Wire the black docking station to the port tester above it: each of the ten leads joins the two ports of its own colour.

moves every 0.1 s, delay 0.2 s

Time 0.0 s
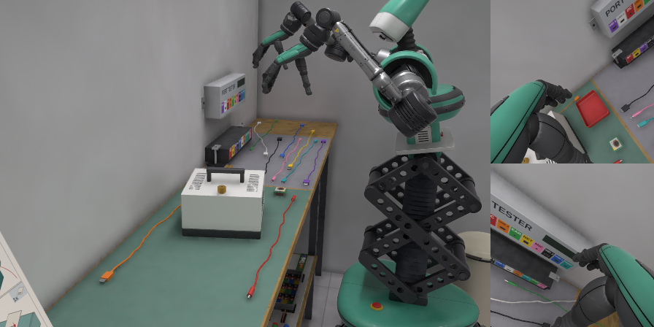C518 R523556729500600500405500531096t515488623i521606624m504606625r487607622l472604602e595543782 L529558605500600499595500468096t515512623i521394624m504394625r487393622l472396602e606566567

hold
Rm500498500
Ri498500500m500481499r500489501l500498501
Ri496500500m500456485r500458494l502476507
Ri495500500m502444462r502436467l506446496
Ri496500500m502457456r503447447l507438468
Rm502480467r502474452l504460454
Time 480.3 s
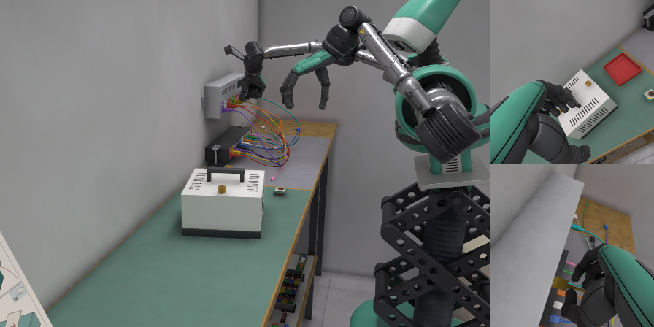C518 R499586710470595505536506593008t518531608i518563607m506545570r490540565l479539559e587536704 L536558554500600500596500474061t515491625i521415626m504415625r488414622l473413610e598559490

R507492499505500503500m500499503e506493504
R504496499503500502500
hold
hold
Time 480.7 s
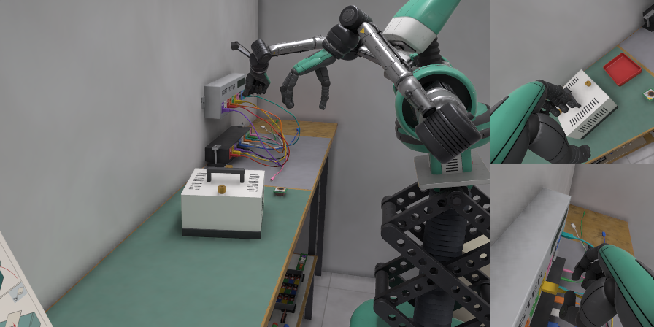C518 R502582710464592514536500593007t518531606i518563608m506544573r490540566l479539559e590532706 L536558554500600500596500474061t515491625i521415626m504415625r488414622l473413610e598559490

hold
R506499502500501499500
R512498504500502499500
R523496508500505500500
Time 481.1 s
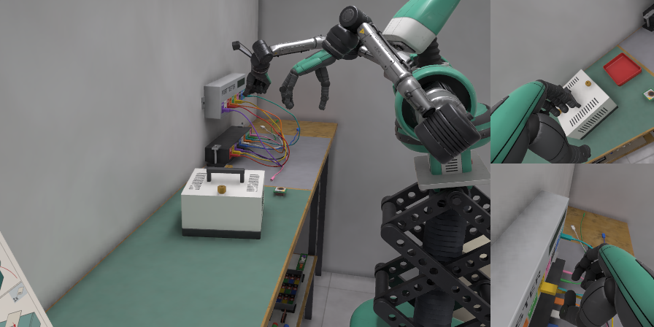C518 R502582710464592514536500593007t518531606i518563608m506543574r490540566l479539559e590532707 L536558554500600500596500474061t515491625i521415626m504415625r488414622l473413610e598559490

R534495512500508500500
R542496515499511500500
R546499518499514499500
R547505521499516498500
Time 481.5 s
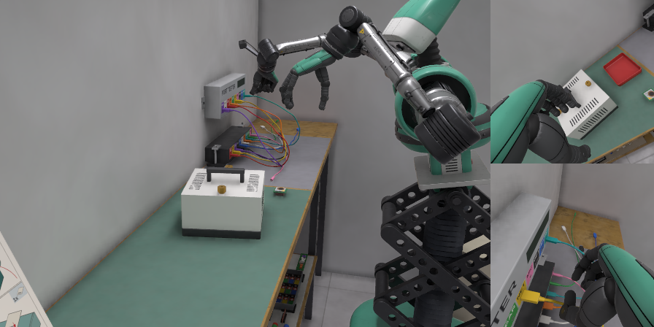C518 R513580713465592517544500590007t518531606i518563608m506543574r490540566l479539559e598530715 L536558554500600500596500474061t515491625i521415626m504415625r488414622l473413610e598559490

R545511522499517497500
R541517522498518497500
R537521522497519497500
R532526523497519497500
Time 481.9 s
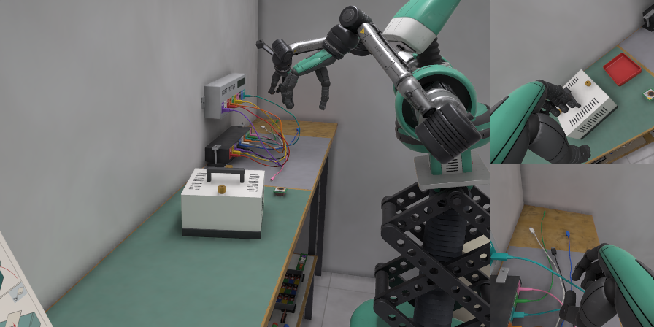C518 R532583722471593523562500578007t518531606i518563608m506543574r490540566l479539559e608532724 L536558554500600500596500474061t515491625i521415626m504415625r488414622l473413610e598559490

R529528523497518497500
R527529522497518497500
R526529521496517497500e510513510
R524527520497516497500e509510508
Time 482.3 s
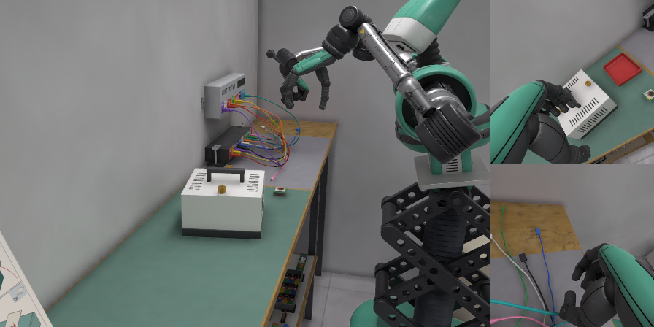C518 R546594731481595526581500559007t518531606i518563608m506543574r490540566l479539559e613538729 L536558554500600500596500474061t515491625i521415626m504415625r488414622l473413610e598559490

R521524518497515498500
R515517513498511499500
R510512508498506499500
R505504504499503500500
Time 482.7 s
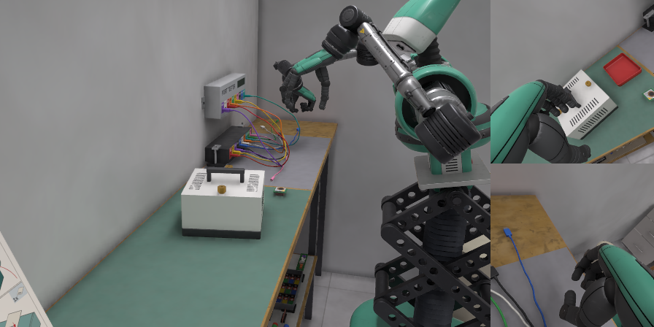C518 R555605739490596525592500539007t518531606i518563608m506543574r490540566l479539559e616542732 L536558554500600500596500474061t515491625i521415626m504415625r488414622l473413610e598559490

R502501501500501500500
hold
hold
B501497499
